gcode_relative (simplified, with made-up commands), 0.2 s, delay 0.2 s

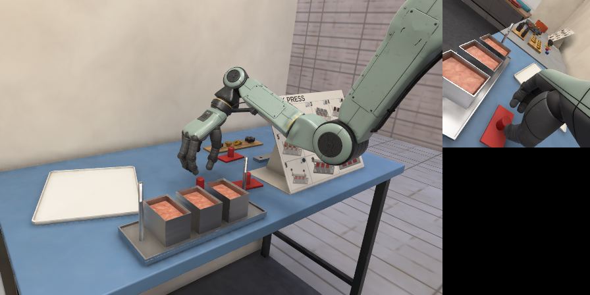R 544 192 82, 0 1 -100, 0 100 1, 34, tips 20 30 148, 31 83 150, 8 83 149, -13 49 80. Base. Camera -175 680 448, 75 -58 -33, -59 -80 6

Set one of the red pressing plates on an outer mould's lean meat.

G91 G1 X0.0 Y-0.1 Z-14.4 A0.1 B0.2 C0.2 S34.4
